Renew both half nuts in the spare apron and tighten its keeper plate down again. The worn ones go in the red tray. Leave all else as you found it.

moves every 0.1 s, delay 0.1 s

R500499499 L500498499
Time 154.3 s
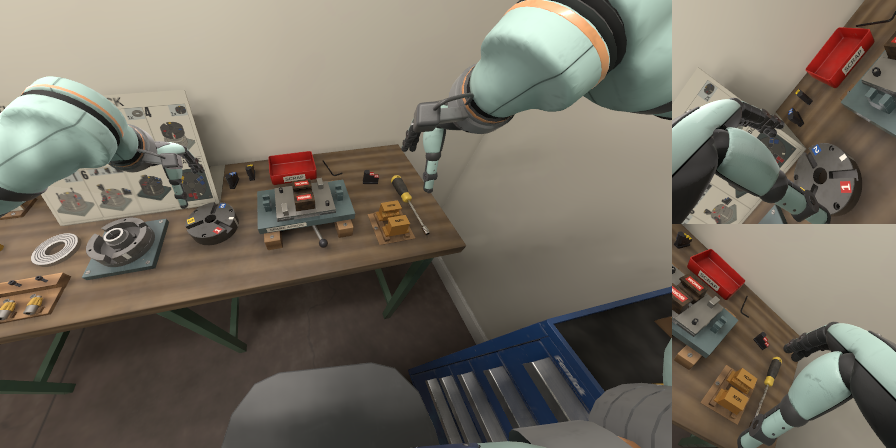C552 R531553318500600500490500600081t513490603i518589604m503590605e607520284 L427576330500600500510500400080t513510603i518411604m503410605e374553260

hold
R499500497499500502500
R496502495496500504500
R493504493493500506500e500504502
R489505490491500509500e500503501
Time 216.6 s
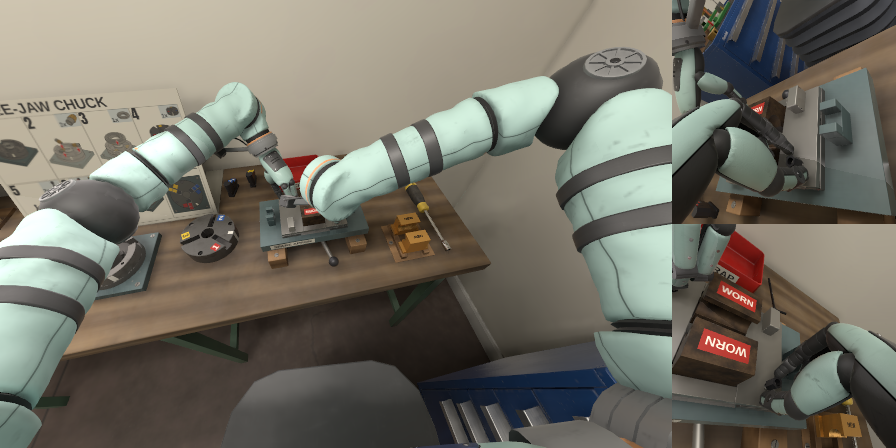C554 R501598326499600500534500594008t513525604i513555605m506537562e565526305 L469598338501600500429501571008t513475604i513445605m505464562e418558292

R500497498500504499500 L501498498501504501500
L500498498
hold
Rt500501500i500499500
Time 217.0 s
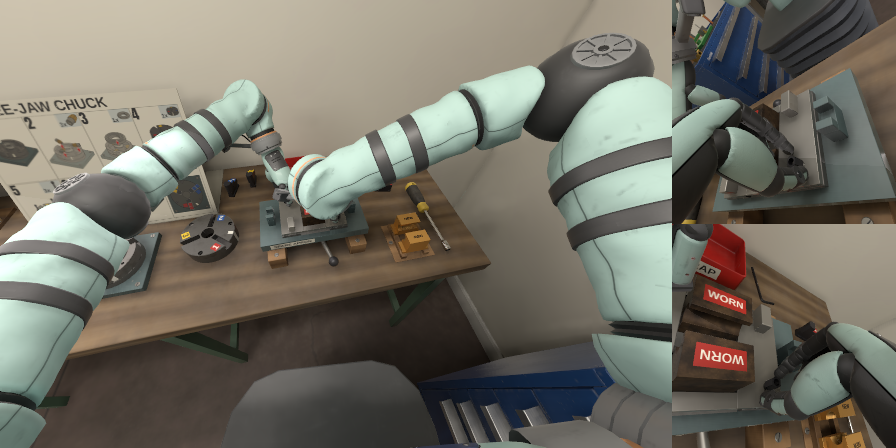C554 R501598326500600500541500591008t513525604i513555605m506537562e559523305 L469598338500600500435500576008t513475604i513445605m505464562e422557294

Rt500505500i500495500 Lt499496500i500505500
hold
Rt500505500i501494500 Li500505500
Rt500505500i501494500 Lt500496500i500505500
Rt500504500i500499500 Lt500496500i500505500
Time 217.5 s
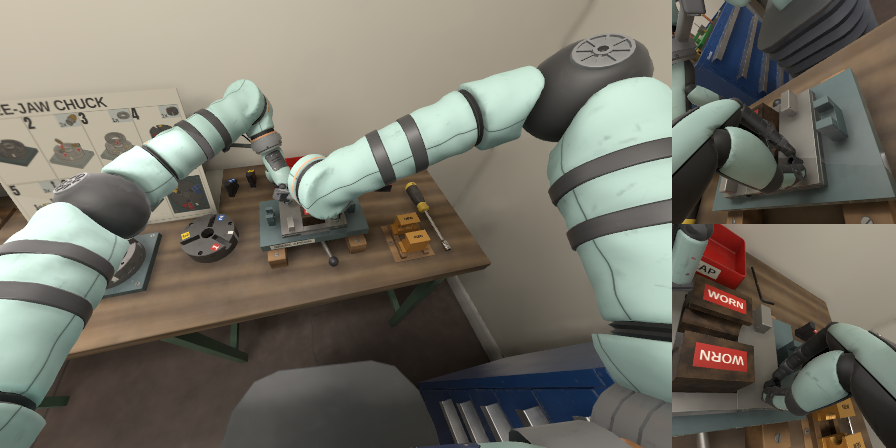C554 R501598326500600500541500591002t513529605i513551606m506537562e559523305 L469598338500600500435500576003t512472604i513450605m505464562e422556294

Rt500501500i500496499 Lt500501500
Rt500504498i501492497 Lt501497499i501504498
Rt501508497i502488496m500500497 Lt501492497i501508496m500500498
Rt501511496i502486495 Lt501489496i502510495m500500497
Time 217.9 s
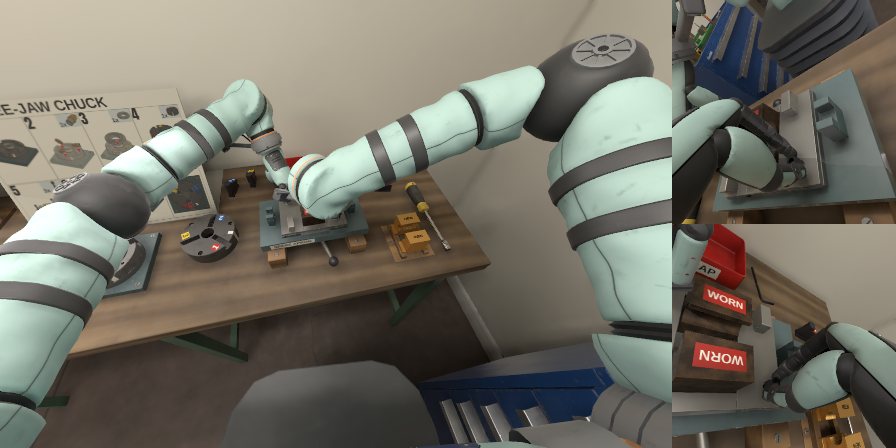C554 R501598326500600500541500591000t513530605i513549606m506537562e559523305 L469598338500600500435500576001t513472604i513452606m505464562e422556294

Li502510496
R500499499500486500500i502488496m500500497 L500498498500485500500m500500497
R500499499500463500500 L500498498500463501500m500500497
R500499498500449500500m500500497e552526497 L500498498500450500500
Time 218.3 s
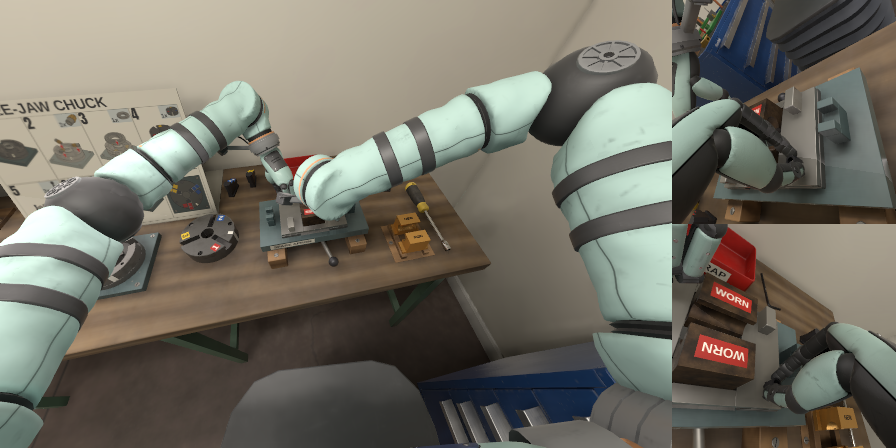C554 R501598326500600500525500597000t513531604i513548606m506537558e562524305 L469598338499600500423499564000t512470604i514453605m505463559e420557293

R501499498500446500500 L500498499501446499500m500500497
R501499498500445501500 L500498499501445499500
R501500498499445501500m500500498 L500498499500445499500
R501500498499446500500 L500498499500447499500t503491498m500500498
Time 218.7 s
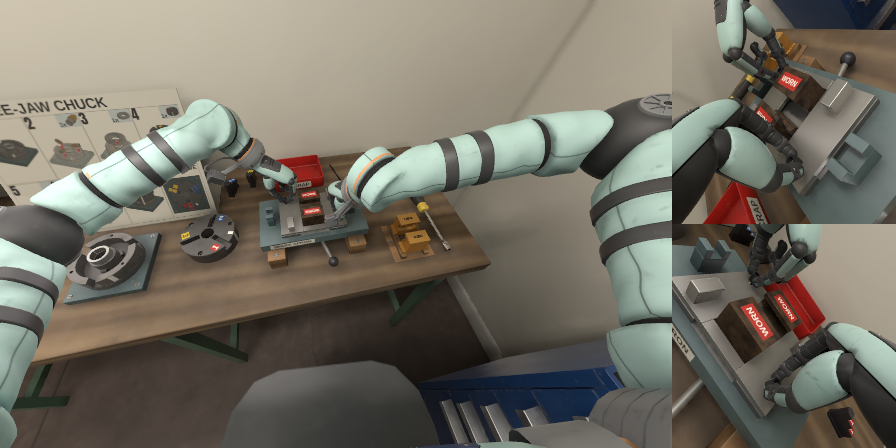C554 R501598326501600499446501584000t513532604i513549606m506537556e584534302 L469598338498600500401498487000t512470604i514452605m505463556e401561284

R500499499500448501500 L500498498501449499500
R500499500500449501500t502508497m500500498e508517498 L500498498501449500500
R501499500500448501500 L500498498501447500500m500499498
R500499499499446501500 L500498498501445499500
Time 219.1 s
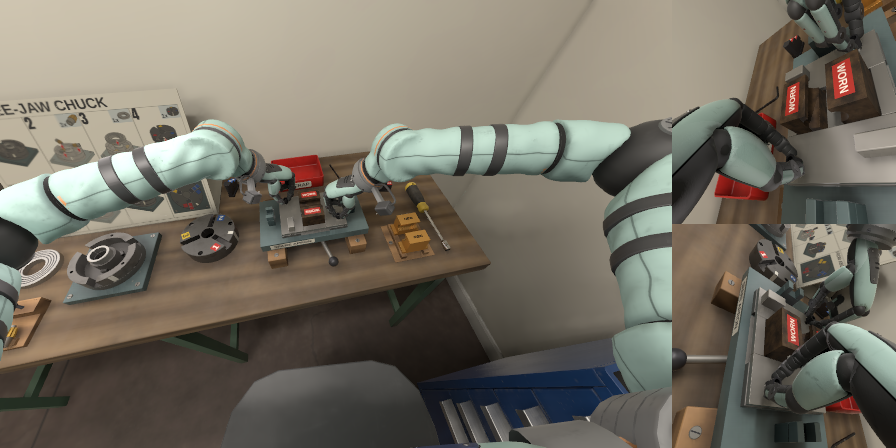C554 R501598327502600500402502521000t513532604i513549606m506537554e592539299 L469598338499600499440499420000t512469604i514451605m505463554e393556280

R500499498499445501500 L500498498501445499500
R500498498499456501500 L500498499501456500500
R500498498499478501500 L501497499501478501500
hold
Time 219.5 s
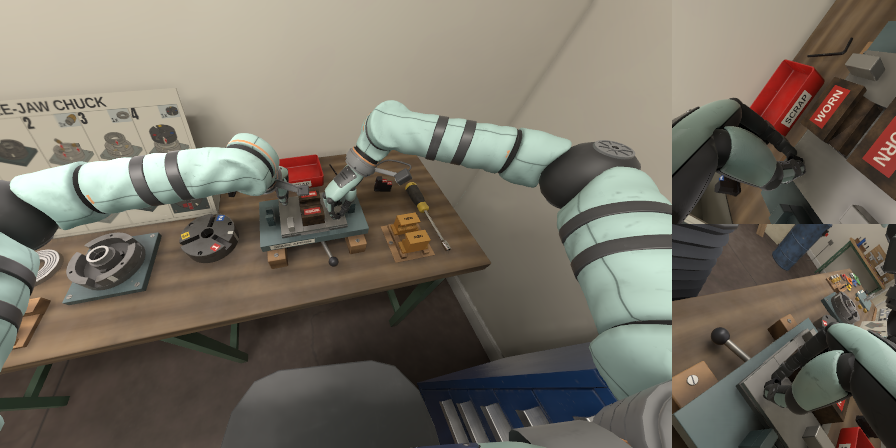C554 R501598326500600500412500453000t513531604i513549606m506537553e583549303 L469598338500600500505500400000t513469604i514452605m505462552e400551285

L500498498
R500499498500500500500
hold
hold
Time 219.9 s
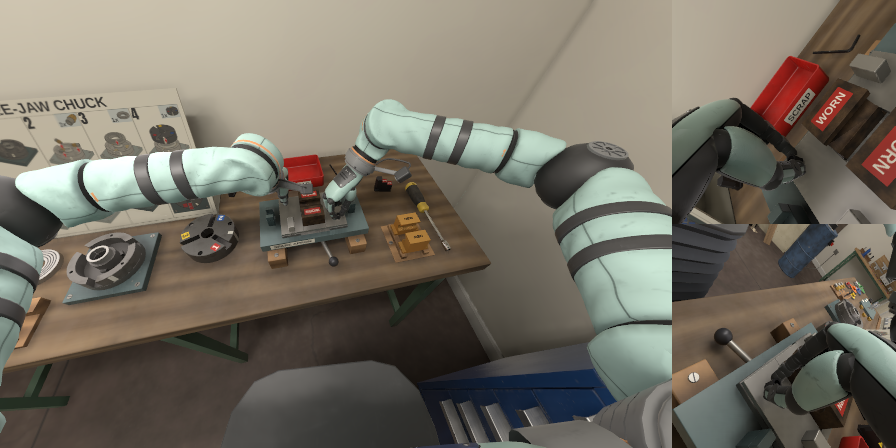C554 R501598326500600500413500450000t512531604i513548606m506537553e582549303 L469598338499600500507500400000t514469604i514452605m505462552e401551286

R500495498 L500495498
R500492498 L500492498
R500489498 L501489498
R500489499 L501489498
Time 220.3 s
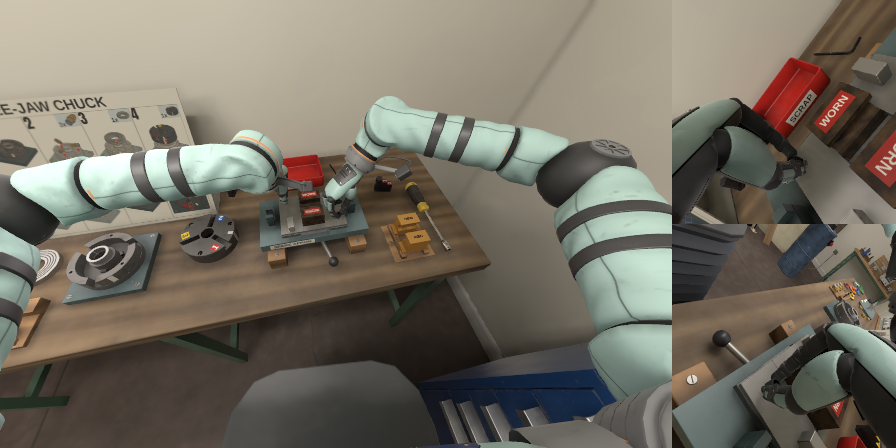C554 R501596326500600500413500451000t513531604i513548606m506537553e582548303 L469596338499600500507500400000t514470604i514452605m505462552e401550286

R500493499 L500492499
hold
R500498499
hold
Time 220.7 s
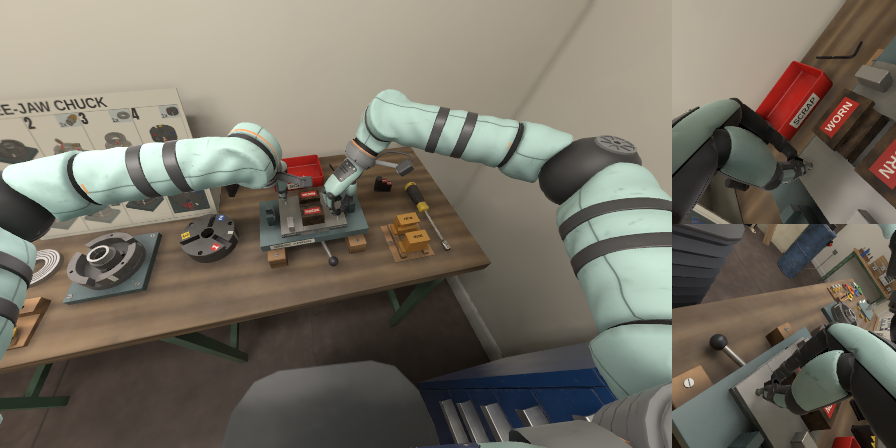C554 R501594327500600500413500451000t513531604i513548606m506537553e582547303 L469594338499600500507500400000t514470604i514452605m505462552e401548286

R501498499500501500500
R502499499500504500500 L497498499500501500500
R503499498500508500500 L494498499500502500500
R505498499500512500500 L492499499500504500500
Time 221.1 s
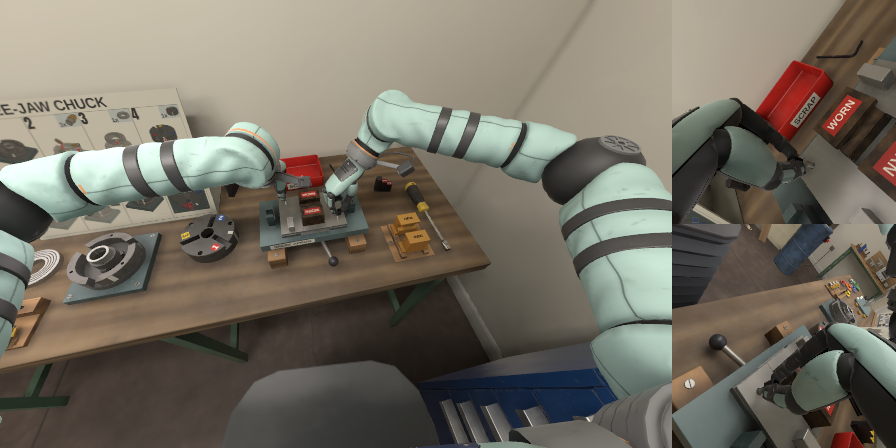C554 R502594326500600499411500455000t513531604i513548606m506537553e583547303 L468594338499600500506500400000t514470604i514452605m505462552e401548286

R507498499500516500500 L490499499500505500500
R508499498500518500500 L487498499500506500500
R508499498500518500500 L486498499500506500500
R508498498500517500500 L485498500500507500500
